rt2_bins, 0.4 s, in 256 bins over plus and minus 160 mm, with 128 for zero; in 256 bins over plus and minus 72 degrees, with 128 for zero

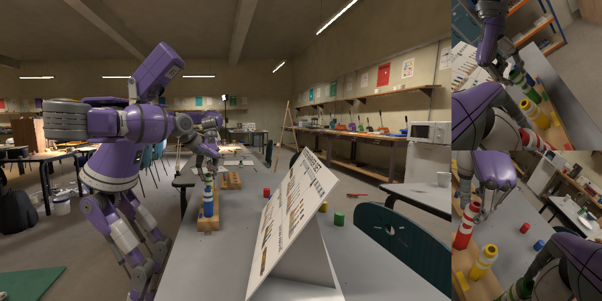R 454 -192 972, 0 0 -100, 78 62 0, 15, tips 15 25 124, 15 65 125, 6 45 63, -10 42 56. L 419 -38 970, 2 0 -100, -31 95 -1, 13, tips 16 -27 124, 16 -66 125, 7 -45 63, -10 -43 56. Base. Camera 642 -903 1181, -17 97 -15, 99 17 -1

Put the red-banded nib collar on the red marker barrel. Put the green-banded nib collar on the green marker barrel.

0 128 128 116 128 128 128 254 128 128 128 128 128 128 128 128 128 128 128 128 125 128 116 128 126 128 254 128 128 128 128 128 128 128 128 128 128 128 128 128 128 128
